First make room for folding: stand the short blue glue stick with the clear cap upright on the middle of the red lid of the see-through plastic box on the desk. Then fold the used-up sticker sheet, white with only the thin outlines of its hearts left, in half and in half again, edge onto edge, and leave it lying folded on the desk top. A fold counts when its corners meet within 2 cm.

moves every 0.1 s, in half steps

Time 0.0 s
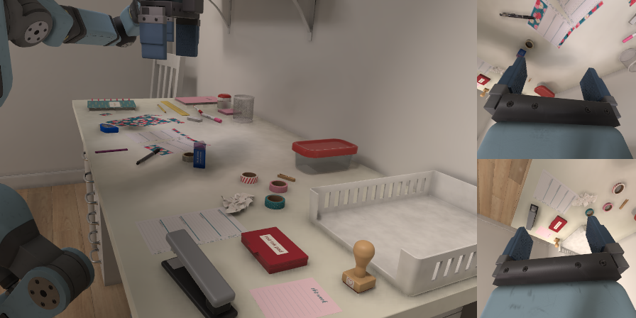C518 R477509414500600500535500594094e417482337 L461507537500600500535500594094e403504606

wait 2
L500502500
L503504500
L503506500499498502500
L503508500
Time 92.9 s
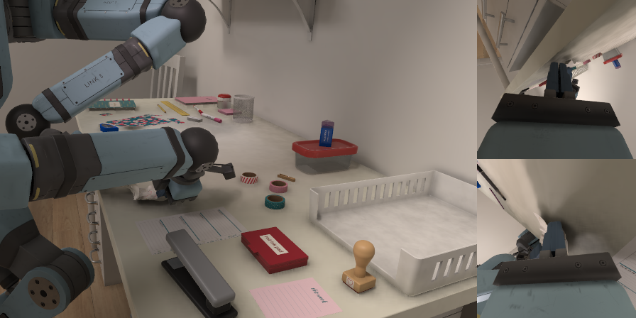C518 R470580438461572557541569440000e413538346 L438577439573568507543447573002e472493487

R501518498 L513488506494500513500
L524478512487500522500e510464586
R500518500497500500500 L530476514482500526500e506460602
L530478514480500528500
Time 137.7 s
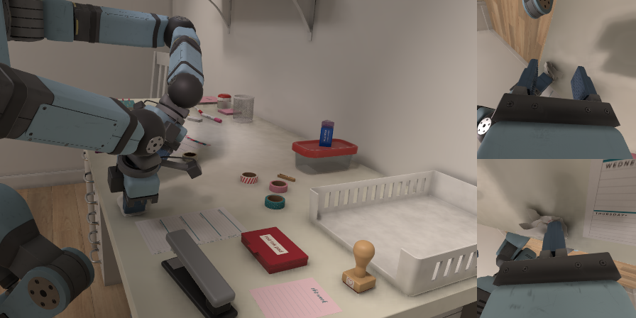C518 R458581420483593532544536418000e413504327 L453566449453581464565559548069e460503559

R499534502465500483500 L470488540517510475500
R499534502465500483500 L470492535518512474511
R498534499468500483500 L470494532517512475500e498462503
R498536499473500486500 L473492532517512475512e499464502
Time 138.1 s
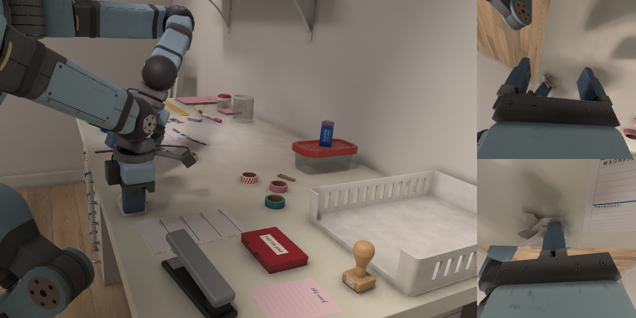C518 R458582420496600508547509412000e418492336 L446564457469593479579538548092e458495563

R498536499480500491500 L471492534518512474500
R498536499487500494500 L472494529517510475500
R498536499 L486496517510506485500
L497502505
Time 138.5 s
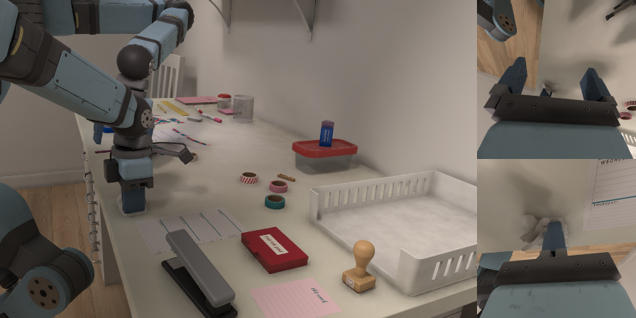C518 R458582420500600501547500412000e419488342 L441562462482598490586520546094e458490563

L503504500502502501500
hold
hold
L503502500
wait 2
L506504499
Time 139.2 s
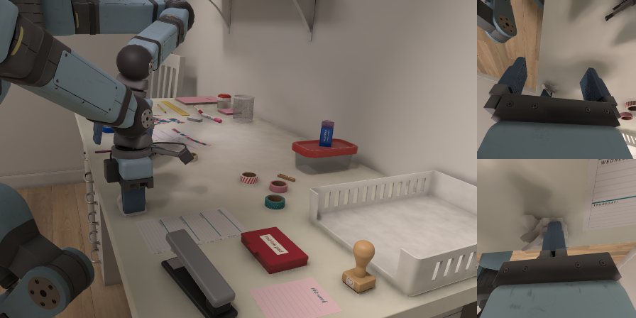C518 R458582420500600501547500412000e419488341 L441562462482598490586521546094e458490562

L507504500
L506504499
hold
hold
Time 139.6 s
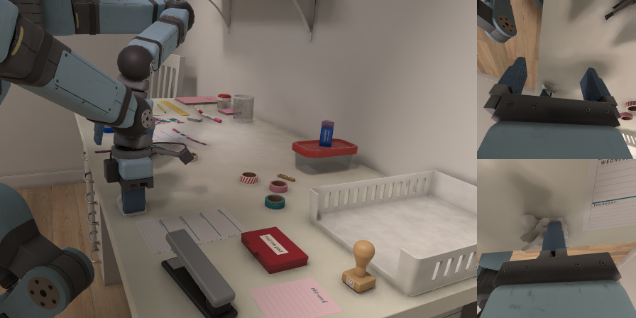C518 R458582420500600501547500412000e419488342 L441562462482598490586521546094e458491562

R498508499
R497480500
R493456500
R484440501
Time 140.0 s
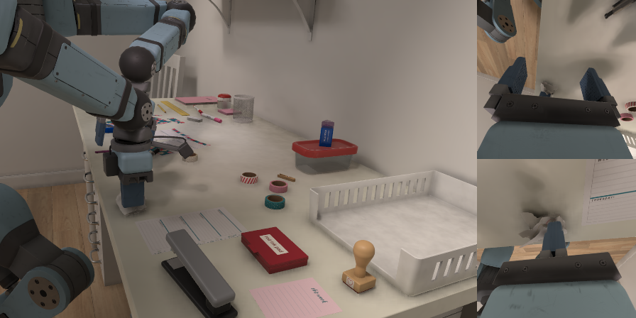C518 R457577420500600501547501412000e418484340 L442563462481598490586521546094e458491562

R476452513
R475474522
R477498525
R483516525
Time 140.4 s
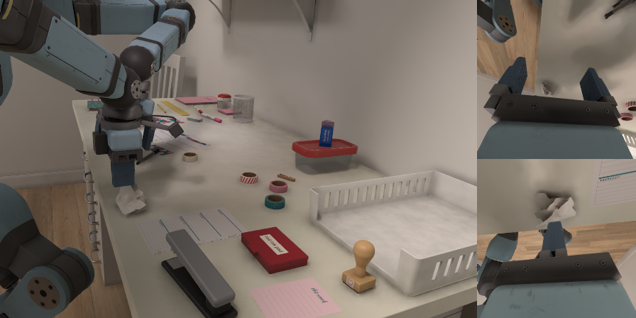C518 R452570424500600501547501412000e418480341 L442563462482598490586521546094e458491562

R495530518
R506534509
R509534504
R509530504
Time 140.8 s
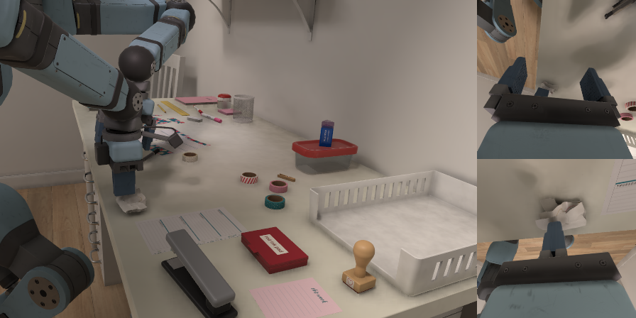C518 R452577427500600501547501412000e420484344 L442563462482598490586521546094e458491562

R507528505
R505526503
R502524501
R500526500
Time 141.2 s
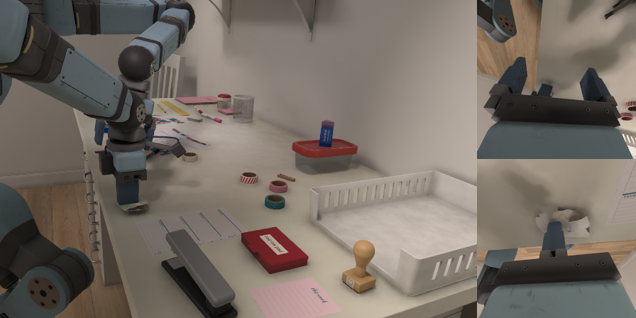C518 R453581428500600501547501412000e420488346 L441563462482598490586521546094e458490562

R500530500
R500534500e503512510
R500536500e503516507
Re502518504
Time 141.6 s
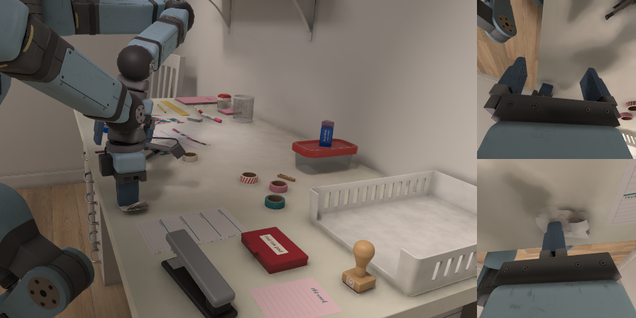C518 R453582428501600500547500412000e421487347 L441562462482598490586521546094e459491562

hold
hold
hold
R500518500
R500500500
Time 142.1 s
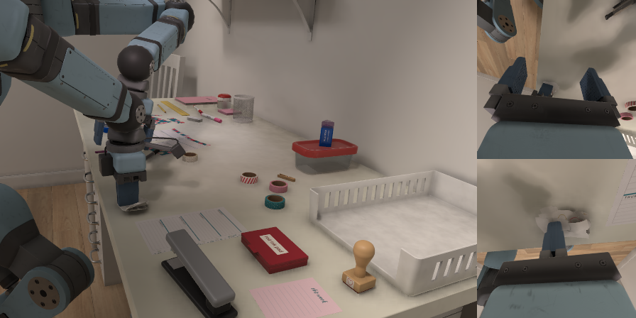C518 R453582428500600500547500412000e421487347 L441563462482598490586521546094e458491562

R500478500
R502458501
R505444503
R505444506
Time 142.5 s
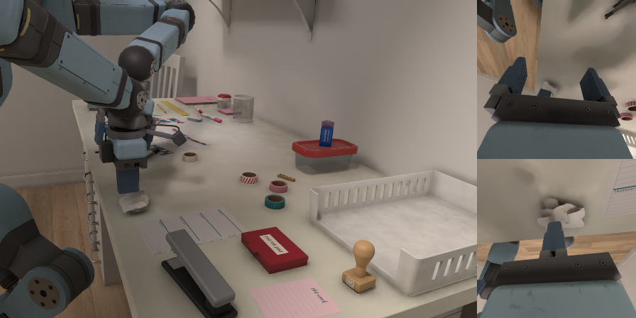C518 R454574428500600501547501412000e420482345 L441563462482598490586521546094e458491562

R504466505
hold
R500500500
hold
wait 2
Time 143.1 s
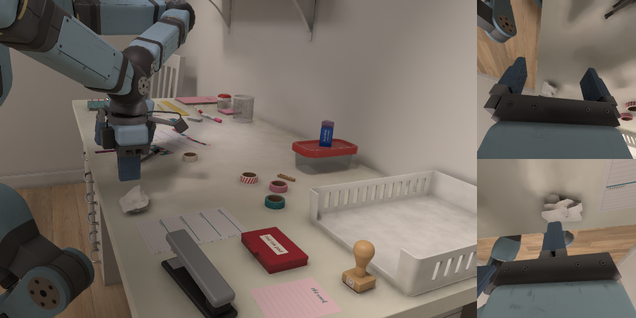C518 R454569429500600501547501412000e419480345 L442563462482598490586521546094e458491562

hold
R498500499
hold
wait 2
R500502497500514500500
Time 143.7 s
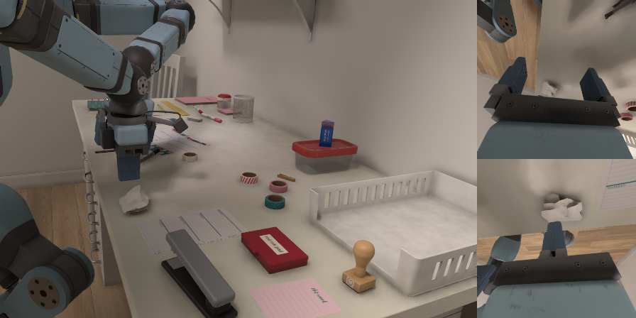C518 R454569429500600501547501412000e419480345 L442563462482598490586521546094e458491562

R499504494500530500500
R500504493500534500500
R500504493500534500500
R499502494500536500500
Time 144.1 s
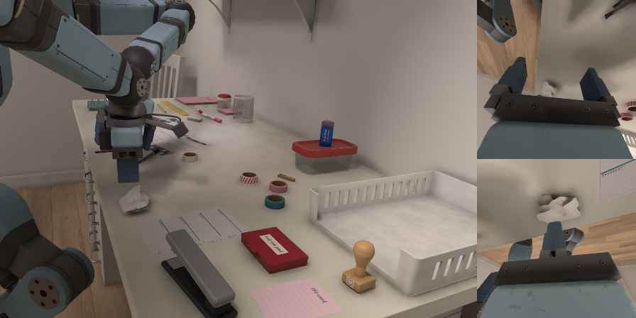C518 R454570427500600501524501403000e419479344 L442563462482598490586521546094e458491562

R499502494500536500500
R500502493500534500500
R502504494500534500500
R502504494500534500500e499490504
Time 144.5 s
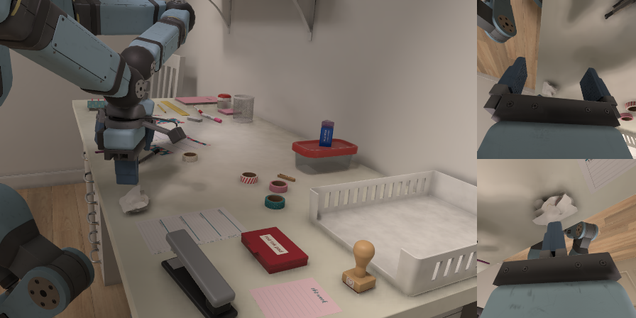C518 R454570426500600501497501400000e418478344 L442563462482598490586521546094e458491562

R500502493500534500500
R500502493500534500500
R500502493500534500500
R500504493500536500500
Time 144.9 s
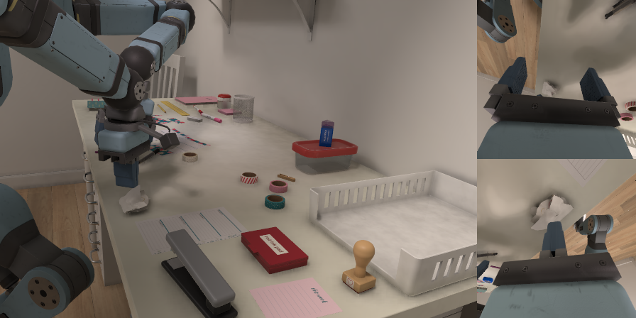C518 R454571424501600501471501404000e418476344 L442563462482598490586521546094e458491562

R500504493500536500500
R500504493500534500500
R502502494500534500500
R501502496500534500500
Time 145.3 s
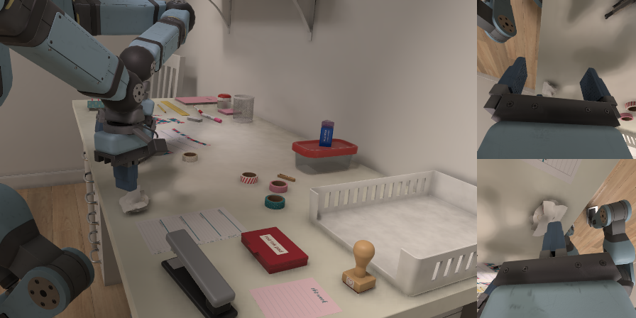C518 R454572423501600501446501416000e418475344 L442563462482598490586521546094e458491562

R499502494500534500500
R500502493500534500500
R500502493500534500500
R500504493500534500500
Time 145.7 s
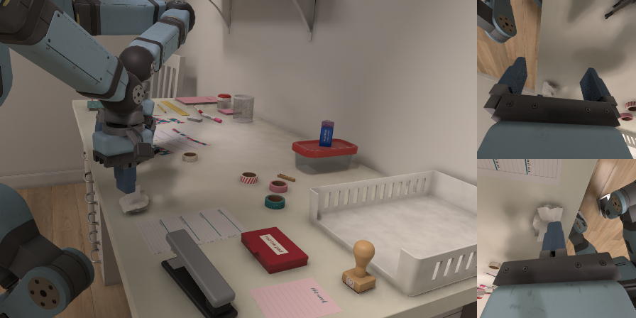C518 R454572421501600500425501433000e417474344 L442563462482598490586521546094e458491562

R499506494500534500500
R499506494500534500500
R501510496500532500500
R502522497500520500500e505506511
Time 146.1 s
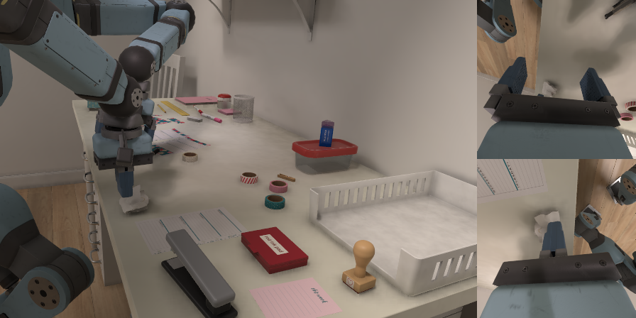C518 R454574420501600500411501455000e417473344 L442563462482598490586521546094e458491562

R501532498e506514512
R500534500e505516506
R500530500500500500500
R500528500
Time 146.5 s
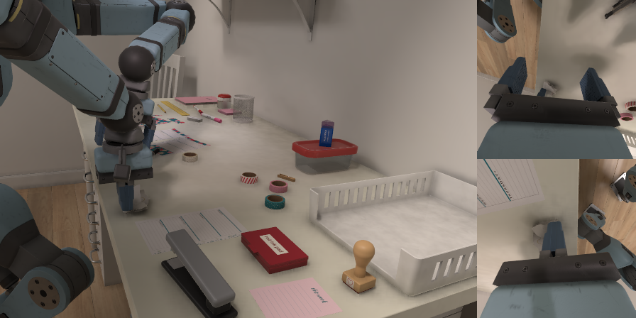C518 R454580420501600500409501458000e419477346 L442563462482598490586521546094e458491562

R500526500
R498526499
R498536499
hold
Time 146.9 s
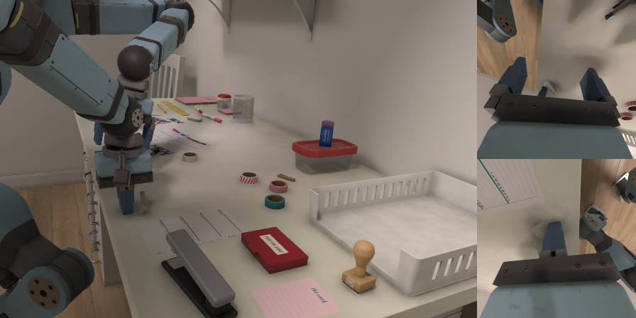C518 R454582420502600500409502458000e419478346 L441562462482598490586521546094e458491562

R498536499
hold
hold
R498516499
R498496499
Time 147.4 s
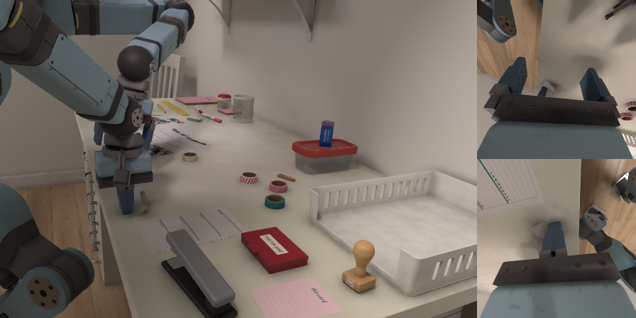C518 R454582420502600500409502458000e419478346 L441563462482598490586521546094e458491562

R499476502
R498458503
R492460514
R486474527
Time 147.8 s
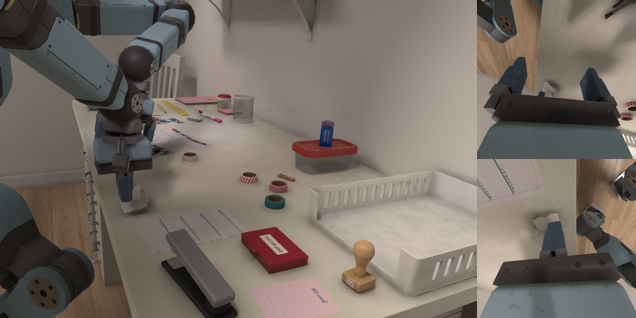C518 R454575421501600500409501458000e418474345 L441563462482598490586521546094e458491562

R481492533
R484508530
R492522521
R500532510
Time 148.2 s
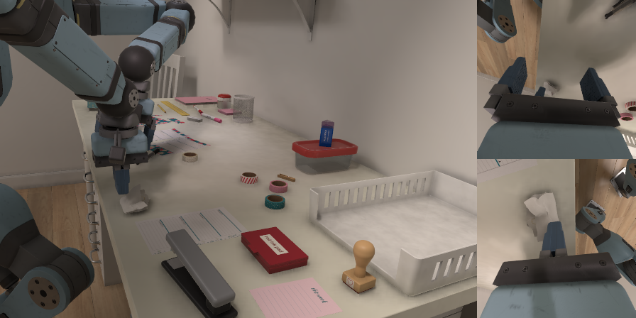C518 R451576428501600500409501458000e419474350 L442563462482598490586521546094e458491562

R503532502
R502528501
R500526500
R500526500
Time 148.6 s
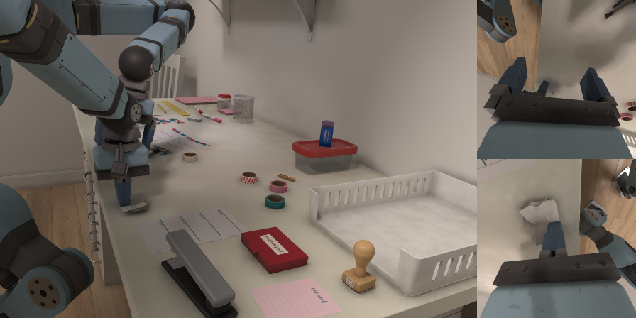C518 R451582428501600500409501458000e421478352 L441563462482598490586521546094e458491562

R498528499
R498534499
R498536499
hold
hold
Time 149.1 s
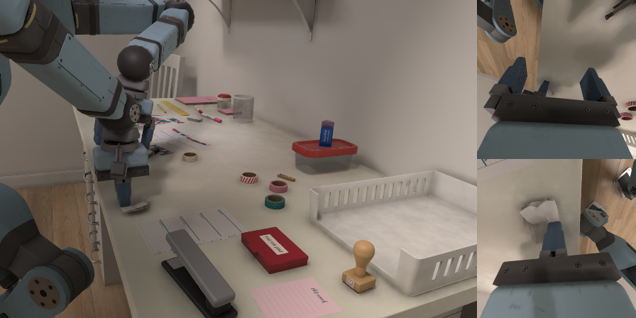C518 R451582428502600500409502458000e421478352 L441563462482598490586521546094e458491562

R498518499
R500500500
R500480500
R502460501
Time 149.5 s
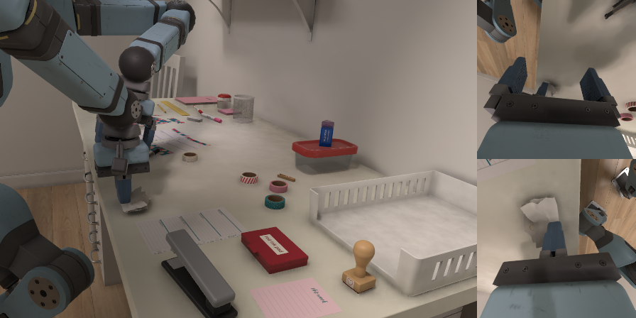C518 R451579428501600500409501458000e420477351 L442563462481598490586521546094e458491562

R505446503
R508444503
R506466502
R500490500
